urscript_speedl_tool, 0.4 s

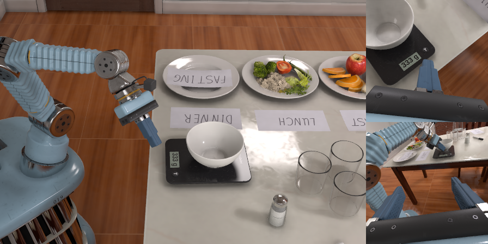R -509 748 903, 92 25 30, 30 4 -95, 94. L -57 833 929, 49 72 -49, -71 0 -71, 0. Camera 922, 1 64 77, 100 -2 0

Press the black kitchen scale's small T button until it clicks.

speedl(in_tool([0.000, 0.000, 0.000, 0.00, 0.00, 0.00]), a=5) # right
rq_move(0) # right
speedl(in_tool([0.062, -0.011, 0.141, 0.00, 0.00, 0.00]), a=5) # left
rq_move(255) # left
